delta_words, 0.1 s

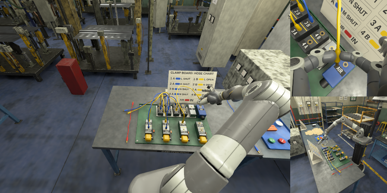R 435 739 699, -43 74 52, 72 -7 69, 4, tips 0 -17 157, 30 95 177, 0 11 160, -30 108 170. Base. Head -13 45. Camera 904, 0 71 70, 100 0 0

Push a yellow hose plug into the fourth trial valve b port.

R left 46 down 13 away 18 tipaway 6 cw 1 tipleft 5 close 4t500519489i500500500m500471479r500500499 B500500500
